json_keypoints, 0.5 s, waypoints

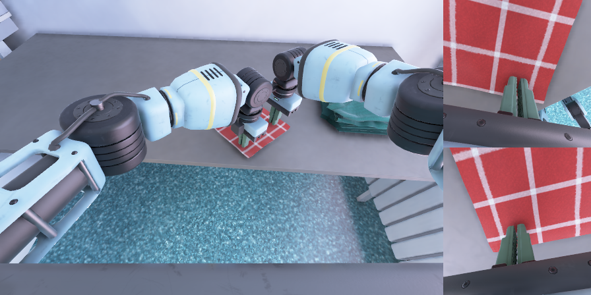R 668 -179 771, 0 0 -100, 77 64 0, 4. L 574 -70 770, 1 0 -100, -78 -63 -1, 5. Base. Head 0 54. Camera 199 0 1265, 58 0 -81, 0 -100 0
{"right": {"points": [667.4, -179.4, 891.0, 658.4, -187.0, 771.0, 676.7, -171.7, 771.1]}, "left": {"points": [573.4, -69.8, 889.9, 564.6, -77.4, 769.9, 583.7, -61.9, 770.0]}, "base": [0.0, 0.0, 0.000], "head": [-0.001, 0.951]}

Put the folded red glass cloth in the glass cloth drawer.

{"right": {"points": [667.4, -179.6, 885.9, 656.9, -188.2, 766.0, 677.6, -171.0, 765.9]}, "left": {"points": [573.3, -69.8, 884.8, 565.7, -76.4, 764.8, 582.4, -62.8, 764.9]}}
